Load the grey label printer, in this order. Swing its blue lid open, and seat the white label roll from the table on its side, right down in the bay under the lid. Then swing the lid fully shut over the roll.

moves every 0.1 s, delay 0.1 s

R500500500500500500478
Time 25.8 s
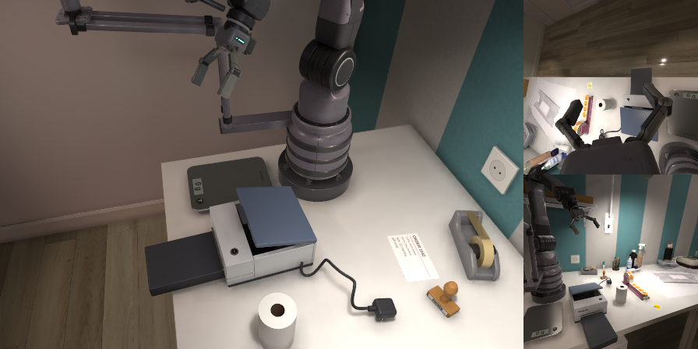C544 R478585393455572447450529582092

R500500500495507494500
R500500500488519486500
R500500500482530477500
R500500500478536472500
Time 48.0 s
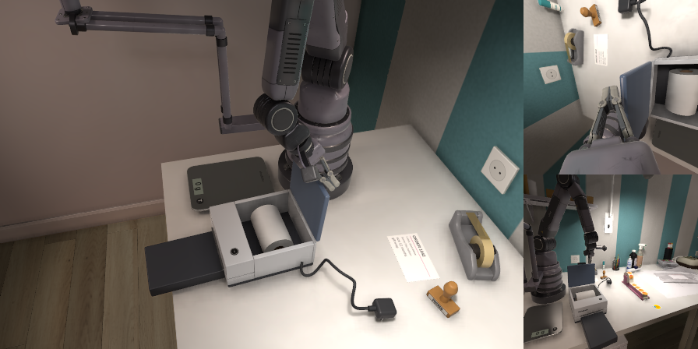C544 R530636390556583501423553463000

R451509491503502495500
R452517492504501495500
R455524493503501495500
R460531494503501495500
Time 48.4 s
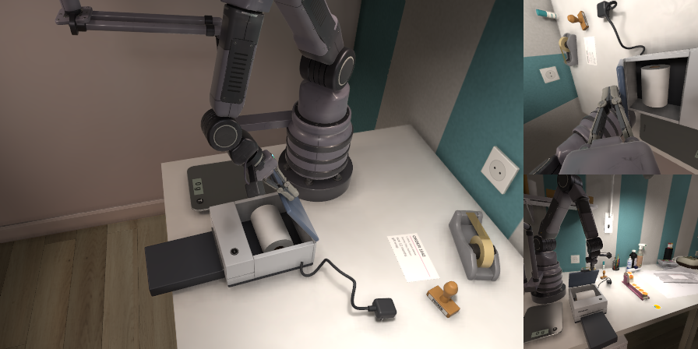C544 R510641387562579502426559468000

R465535496504502494500
R471538498504502494500
R478538500503501495500
R487532500502501497500
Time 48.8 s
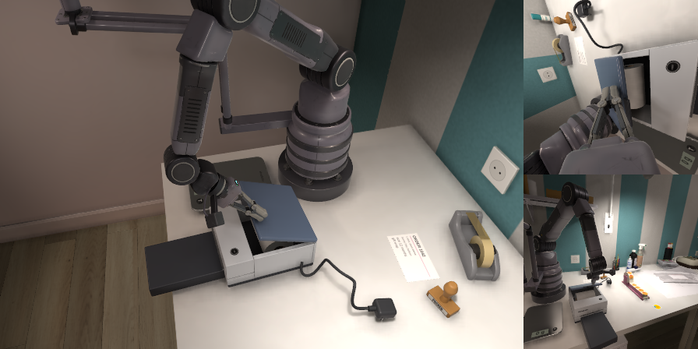C544 R496656387569572504431567473000

R493524500501501498500
R497517500
R499513500
R501511500
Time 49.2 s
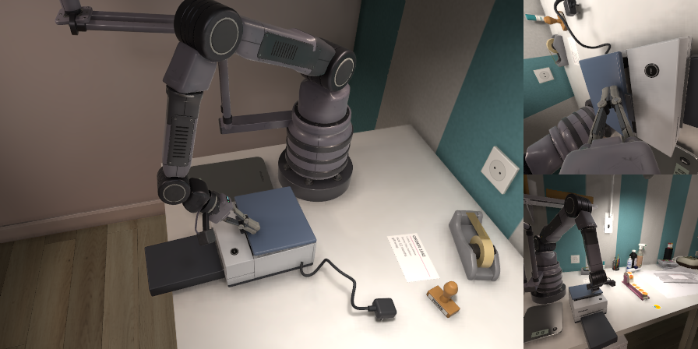C544 R494665387571570505433570474000

R502512500
R503513500
R503514500
R504514500
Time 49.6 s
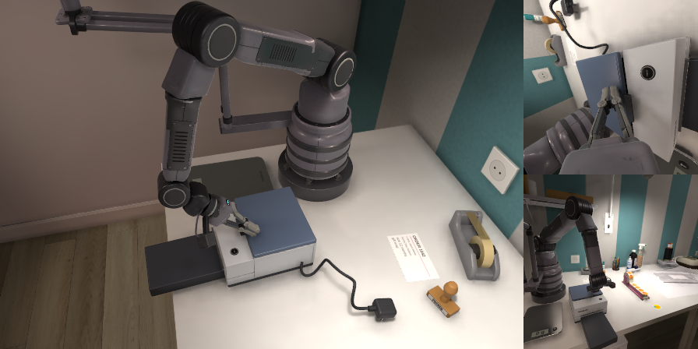C544 R494667387571570505433570474000

hold
hold
R504503500
R503491500500500501540
R501478500500500501540
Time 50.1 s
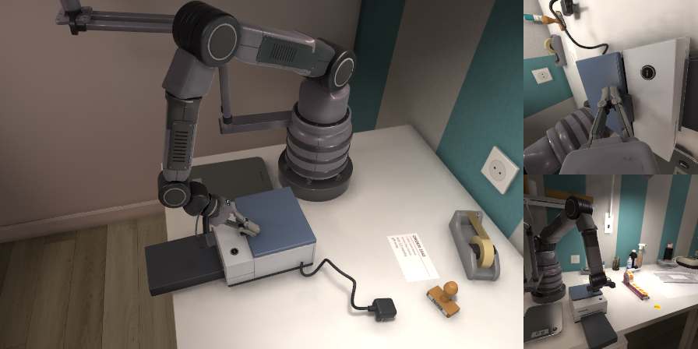C544 R494667387571570505433570474000

R496467499500500500540
R490464499500500500540
R487464499500500500540
R486466499500500500540
